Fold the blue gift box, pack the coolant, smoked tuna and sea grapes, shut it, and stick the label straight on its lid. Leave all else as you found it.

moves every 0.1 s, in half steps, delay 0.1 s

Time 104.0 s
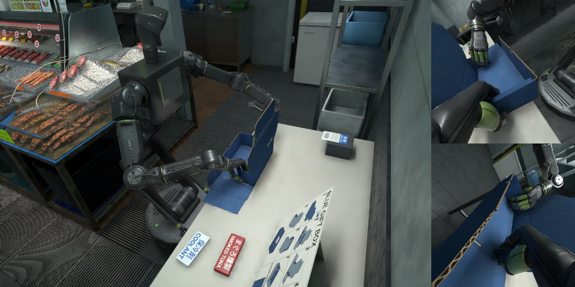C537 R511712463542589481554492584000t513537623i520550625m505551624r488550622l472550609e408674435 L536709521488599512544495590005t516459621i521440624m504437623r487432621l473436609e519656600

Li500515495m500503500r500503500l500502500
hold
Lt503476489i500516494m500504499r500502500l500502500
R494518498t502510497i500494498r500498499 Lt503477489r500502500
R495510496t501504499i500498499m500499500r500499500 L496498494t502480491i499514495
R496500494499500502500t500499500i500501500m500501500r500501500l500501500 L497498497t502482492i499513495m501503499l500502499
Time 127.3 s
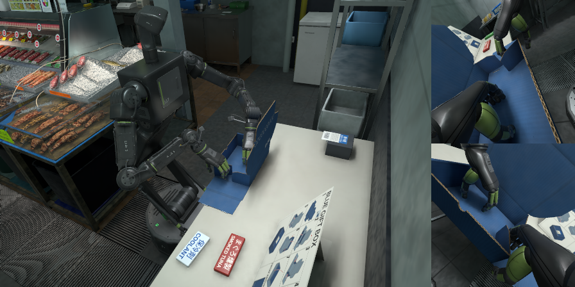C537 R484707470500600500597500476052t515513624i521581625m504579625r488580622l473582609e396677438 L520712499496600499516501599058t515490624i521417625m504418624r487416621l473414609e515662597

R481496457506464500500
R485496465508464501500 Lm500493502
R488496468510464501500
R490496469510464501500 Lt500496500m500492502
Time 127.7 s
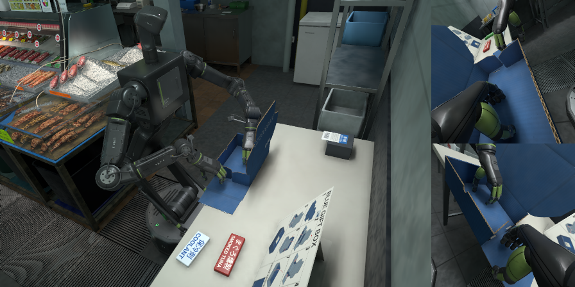C537 R479706461499600504600501504050t515514624i521579625m504579625r488580622l473582609e386664427 L520712499496600499516501599058t515491625i521417625m504418625r487416621l473414609e515662597

R489496471509462499500
R487496470510462497500
R485496469510464495500 Lm500492502
R485496469509464493500
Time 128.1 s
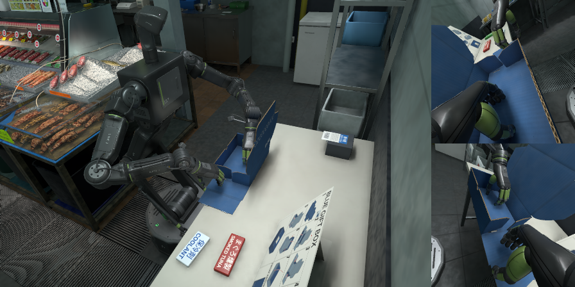C537 R476705454498599510595499531050t515514624i521579625m504579625r488580622l473582609e382654421 L520712499496600499516501599058t515490625i521417625m504417625r487416621l473414609e515662597

R485496469508464490500 Lm500492502
R485498469508466488500 Lm500491502
R483498471510466484500
R483498471509466482500 Lt500496499
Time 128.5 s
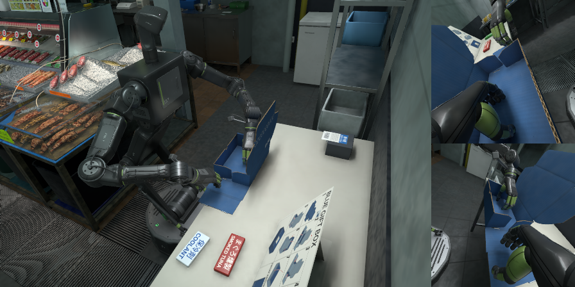C537 R472705447501599516583490554050t515514624i521579625m504579625r488580622l473582609e380650420 L520712499496600499516501599058t515490625i521417625m504417625r487416621l473414609e515662597

R483498469509468482500
R485500471509470480500
R485500471510470478500
R483500471510470478500 Lm499491503
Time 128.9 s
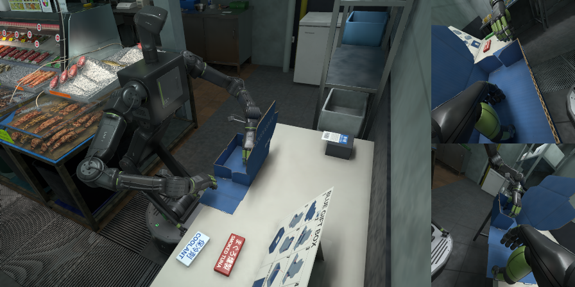C537 R468704441511596524566475571050t515514624i521579625m504579625r488580622l473582609e378651421 L520712500496600499516502599058t515490624i521417625m504417625r487416621l473414609e515662597

R485500471507470479500
R490502481505480487500 Lt500496501
R498500493 Lm499490503
hold
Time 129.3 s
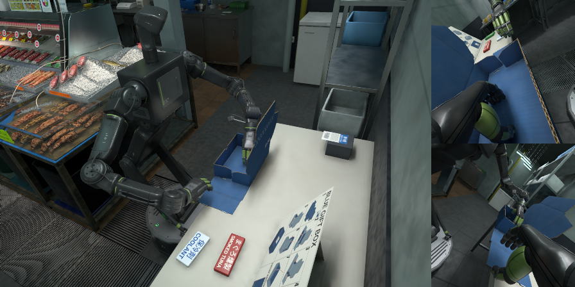C537 R465704436519593533546462580050t515514624i521579625m504579625r488580622l473582609e380654422 L520712500496600499516502599058t515490624i521417625m504417625r487416621l473414609e515662597

Lm500490503
R502504501
R503530497505502498500
R506558496513502492500 Lt500496500m500489502
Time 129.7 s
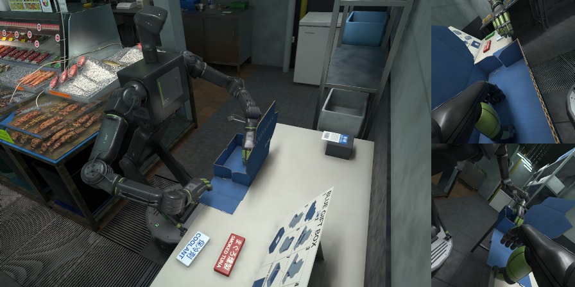C537 R465704436519593533546462581050t515514624i521579625m504579625r488580622l473582609e380654422 L520712500496600499516502599058t515490624i521417625m504417625r487416621l473414609e515662597

R513556507513500492500
R522536522508500496500e521526512
R525506532e511508504
R525480532e503498499
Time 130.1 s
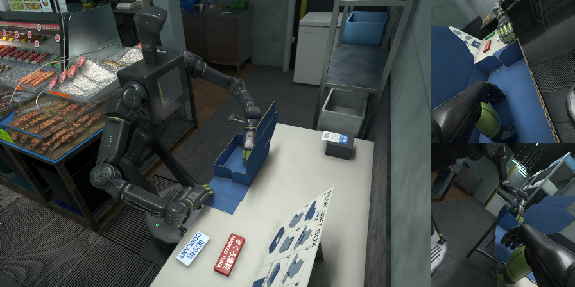C537 R467715438523589540544454577050t515514624i521579625m504579625r488580622l473582609e385662426 L520712500496600499516502599058t515490624i521417625m504417625r487416621l473414609e515662597

R520444526497500501500e494480487
R517412519494500504500
R520398526492500504500
R527402539492500504500t498505500
